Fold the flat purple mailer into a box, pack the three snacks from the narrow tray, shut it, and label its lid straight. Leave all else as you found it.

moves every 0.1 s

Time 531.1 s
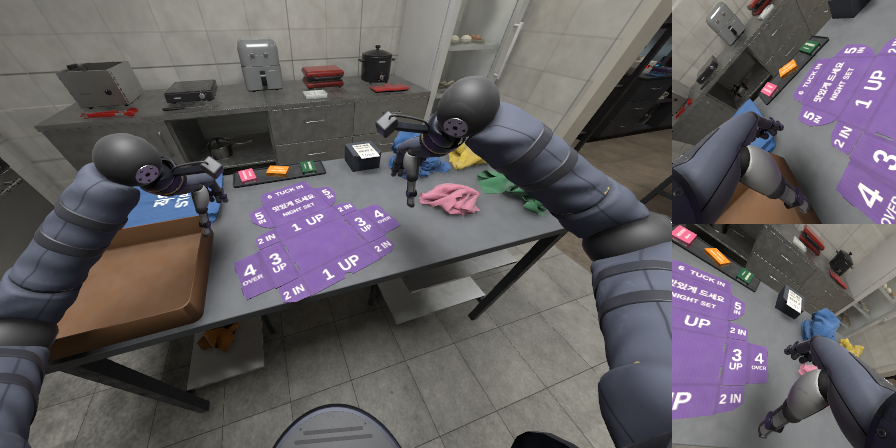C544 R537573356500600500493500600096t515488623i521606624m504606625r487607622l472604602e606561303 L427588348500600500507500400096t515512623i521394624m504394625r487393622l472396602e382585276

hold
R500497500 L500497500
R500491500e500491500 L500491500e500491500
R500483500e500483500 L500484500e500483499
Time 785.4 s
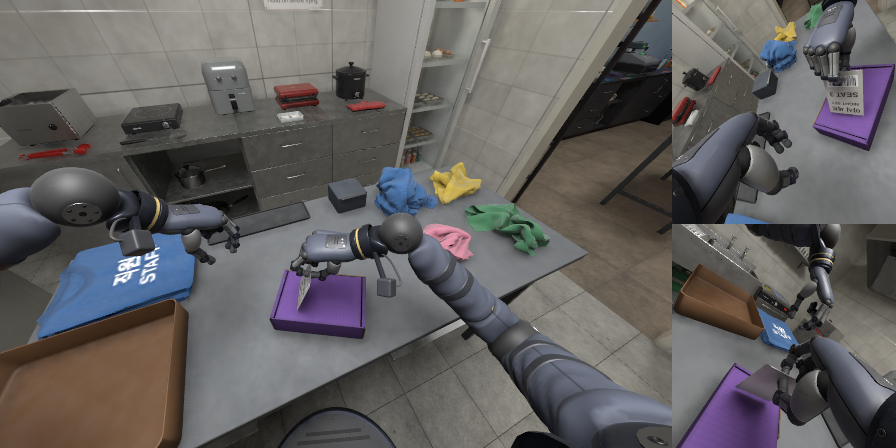C544 R484604318458591503410458510000t520540606i522551607m506545563r490543556l478541551e585614286 L439591322500600500435500424028t515475624i523431625m506432626r490460566l478461560e364555252

R501496503492509501500i499493495
R500497502495507501500
hold
Rt500508496i497492494
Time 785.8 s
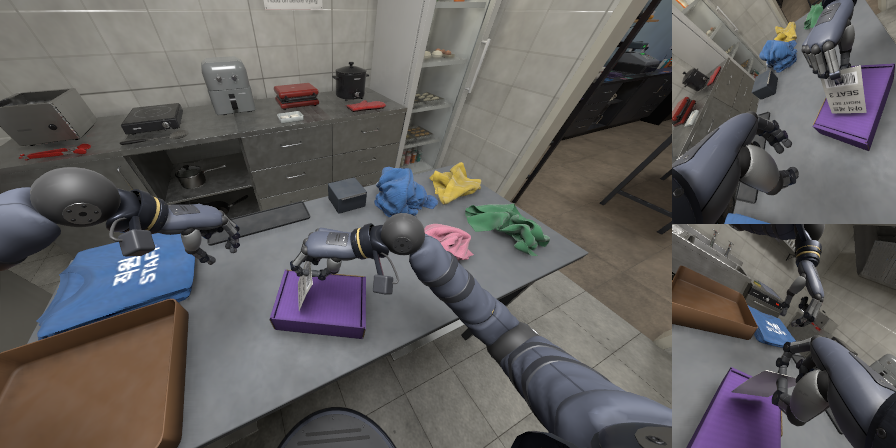C544 R484603318457590501412458520000t521539606i525550608m506545563r490543556l478541551e584615285 L439591322500600500435500424028t515475624i523431625m506432626r490460566l478461560e364555252

hold
R501500501500501500500
R501501502500506499500t502508496i500494496
R501501502500512499500
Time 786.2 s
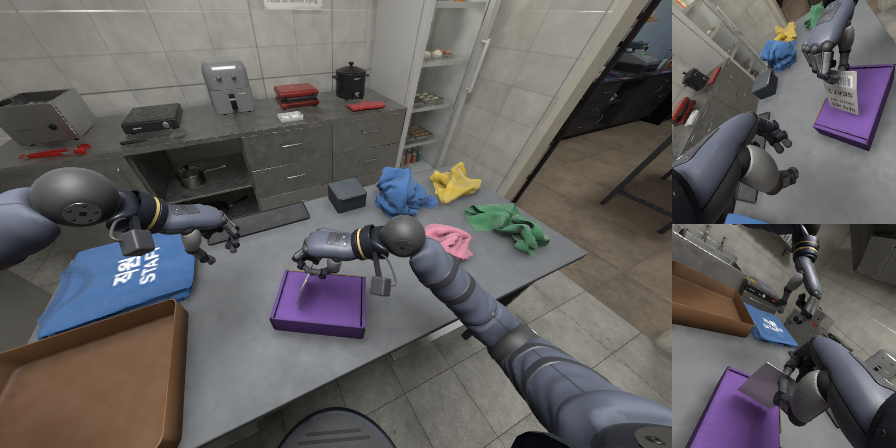C544 R484604319458591504413459525000t519539606i519551608m506545563r490543556l478541551e584615285 L439591322500600500435500424028t515475624i523431625m506432626r490460566l478461560e364555252

R500501502501514500500
R500501503501514500500
R500501502500509500500
hold
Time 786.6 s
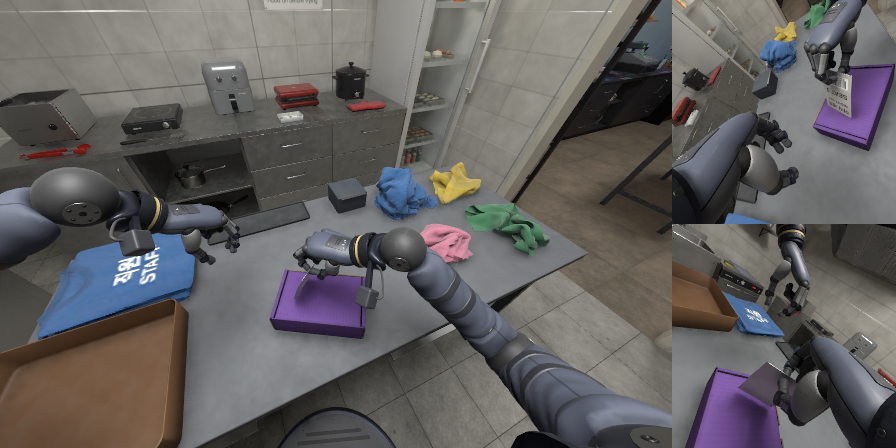C544 R484604320459591511418458539000t519539606i519551608m506545563r490543556l478541551e583618282 L439591322500600500435500424028t515475624i523431625m506432626r490460566l478461560e364555252

hold
hold
R500499500501495500500
R500499499502490500500
R500500499502489500500
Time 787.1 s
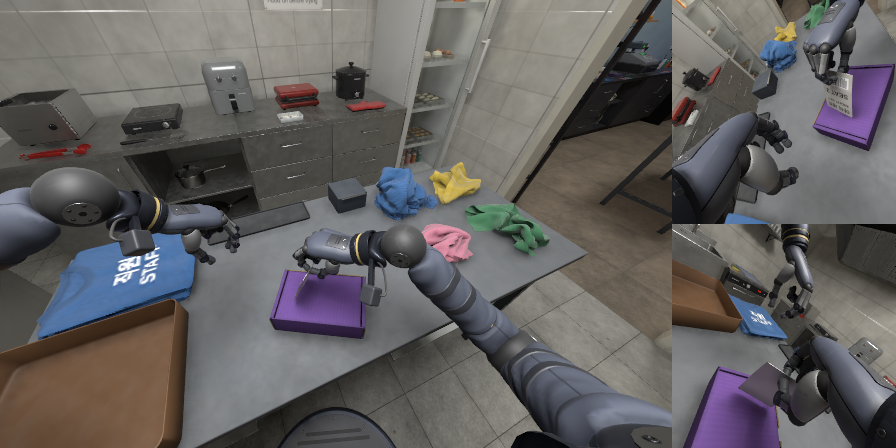C544 R484604320458590509415458532000t519539606i519551608m506545563r490543556l478541551e584616283 L439591322500600500435500424028t515475624i523431625m506432626r490460566l478461560e364555252

R500500499501489500500
R499499499501489500500
R499500499502489500500
R499500499502489500500
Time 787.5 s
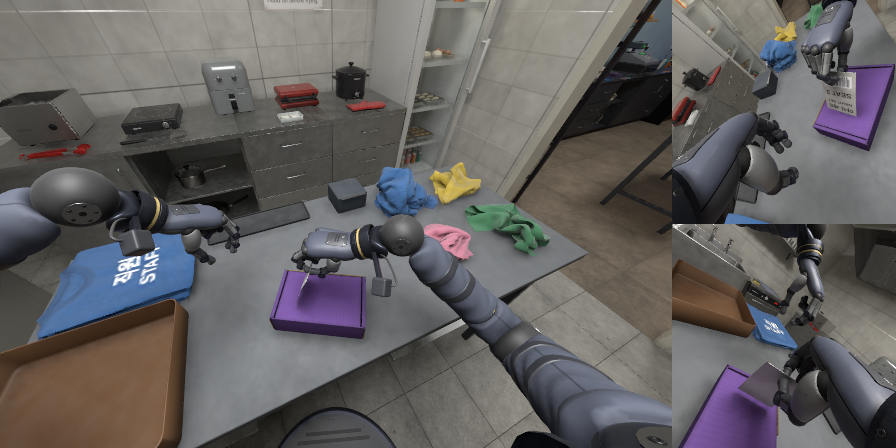C544 R483604320457590504411457516000t519539606i519551608m506545563r490543556l478541551e585614286 L439591322500600500435500424028t515475624i523431625m506432626r490460566l478461560e364555252

R500500499501490500500
R502505499501494501500
R504509499501498502500
R505511499500500503500
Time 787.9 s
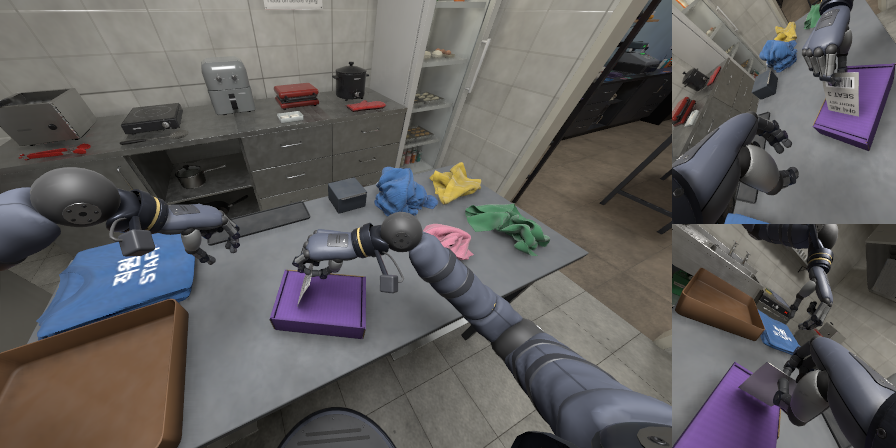C544 R484606319456590502411456507000t519539606i519551608m506545563r490543556l478541551e587613286 L439591322500600500435500424028t515475624i523431625m506432626r490460566l478461560e364555252

R507512499500500503500
R509513499500500503500t502508495i501494497
R512513499500500503500
R513512499500500503500
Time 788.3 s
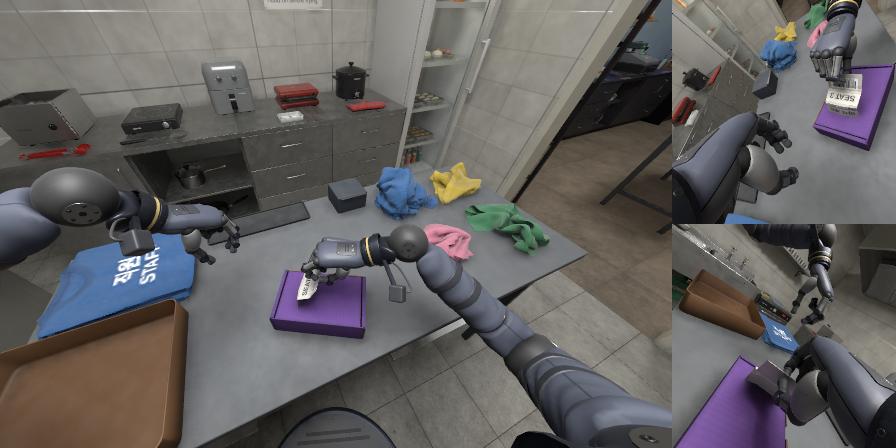C544 R488611319452587502413452507000t520539606i519551607m506545563r490543556l478541551e591616279 L439591322500600500435500424028t515475624i523431625m506432626r490460566l478461560e364555252

R513512498500500503500
R512513498501500503500
R511514499501500503500
R510515499500500503500
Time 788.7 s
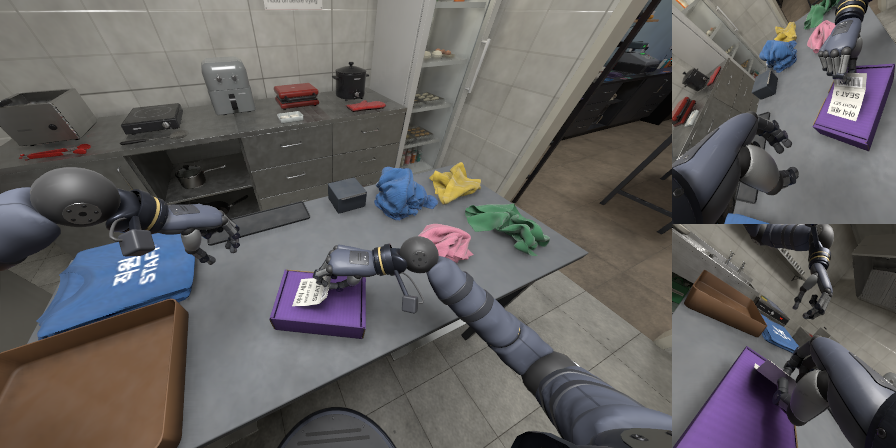C544 R493617318447585502415447507000t520540606i519551608m506545563r490543556l478541551e596617272 L439591322500600500435500424028t515475624i523431625m506432626r490460566l478461560e364555252

R510515499500500503500e504506483
R509515499500500504500e503506483
R508515499500500504500
R505509500
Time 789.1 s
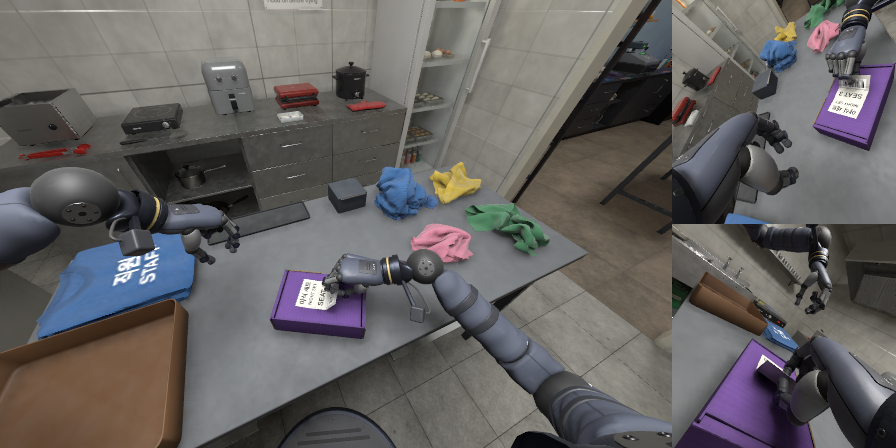C544 R497624318443582502418443507000t520540606i519551608m506545563r490543556l478541551e598619264 L439591322500600500435500424028t515475624i523431625m506432626r490460566l478461560e364555252

R502503500
hold
hold
R496493500
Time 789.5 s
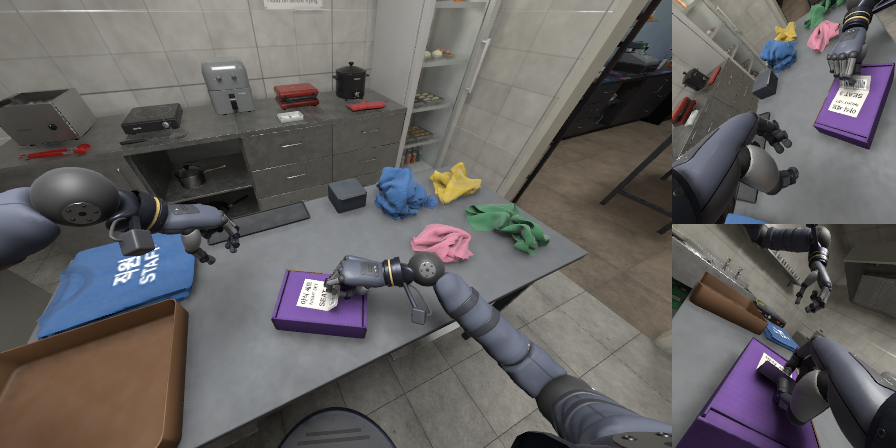C544 R498624318442582502418442507000t520540606i519551608m506545563r490543556l478541551e598619264 L439591322500600500435500424028t515475624i523431625m506432626r490460566l478461560e364555252

R492485500
R491483501
R491484501
R491483501
